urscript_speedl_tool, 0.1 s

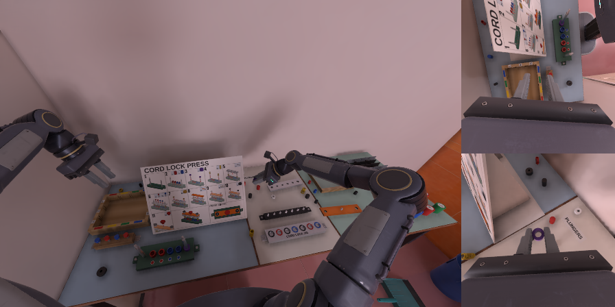R 125 621 543, -64 75 19, 29 0 96, 22. L -419 429 375, 34 94 -1, -3 0 -100, 31. Base. Camera 735, 0 64 77, 100 0 0

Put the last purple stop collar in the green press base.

speedl(in_tool([-0.004, -0.220, -0.058, 0.05, 0.01, -0.13]), a=5) # right
rq_move(254) # right
speedl(in_tool([0.000, 0.000, 0.000, 0.00, 0.00, 0.00]), a=5) # left
rq_move(182) # left
set_base([0.000, 0.000, 0.00])
